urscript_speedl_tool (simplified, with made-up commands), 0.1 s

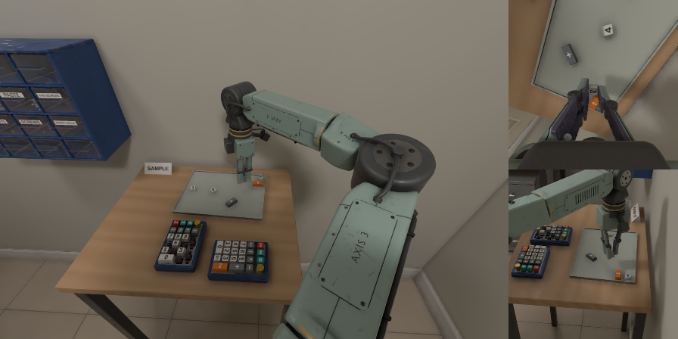R -36 441 528, 0 100 0, -37 0 93, 15. Base. Camera 510, 0 62 78, 100 0 0

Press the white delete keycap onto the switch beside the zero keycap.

speedl(in_tool([0.130, -0.060, -0.007, 0.02, 0.02, -2.04]), a=5)
rq_move(231)
set_base([0.000, 0.000, 0.00])
